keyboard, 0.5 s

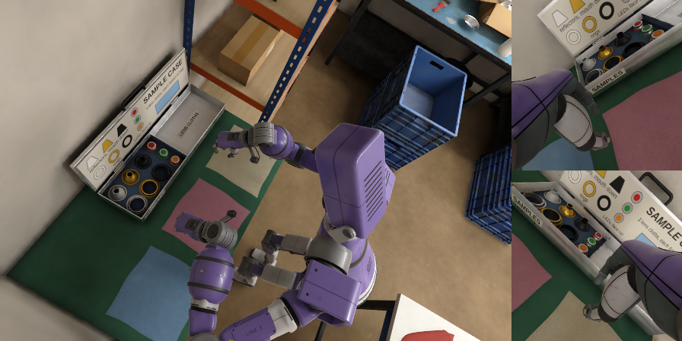R 135 1032 505, 0 100 0, -97 0 25, 22, tips 15 21 124, 15 73 125, 6 44 74, -10 40 66. L 31 1051 224, 0 100 0, 90 0 -44, 19, tips 15 -23 124, 15 -71 126, 6 -43 74, -10 -40 66. Base. Camera 1175, 23 89 39, 97 -25 0

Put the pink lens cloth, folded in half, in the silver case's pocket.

L> x1 B -22 8 0.0
